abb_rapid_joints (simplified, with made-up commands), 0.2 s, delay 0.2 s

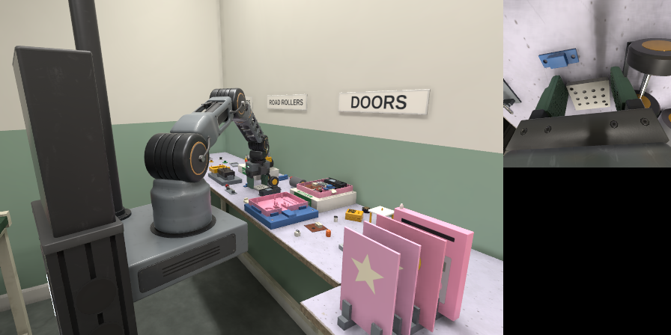R joints -30 62 64 4 51 -55, 570 309 16, 2 7 -100, 99 -13 1, 63. Torso joints 491. Base. Camera -227 -613 385, 62 75 -23, 77 -64 -2
MoveAbsJ [-30.2,61.9,63.8,4.0,51.5,-54.6], v10, fine, tool0;
g_MoveTo 62.5;
Set_torso [491.3];
Set_base [0.0,0.0,0.0];

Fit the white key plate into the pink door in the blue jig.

MoveAbsJ [-30.2,61.5,64.0,4.0,51.8,-54.6], v10, fine, tool0;
g_MoveTo 48.0;
